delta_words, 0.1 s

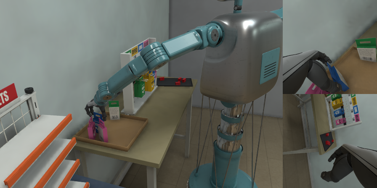R 618 551 1771, -6 85 52, -100 -4 -5, 24, tips 15 20 124, 15 74 126, 6 43 74. L -248 597 1086, 3 98 18, 85 7 -52, 72, tips 15 -3 125, 24 -90 125, 6 -90 125. Base. Camera 703, -1 40 91, 100 4 0

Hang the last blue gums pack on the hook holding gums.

R right 0t501500500i500500500m500500500 L down 20 tipaway 0 close 7t500496500i500505500m500505500 B500500500
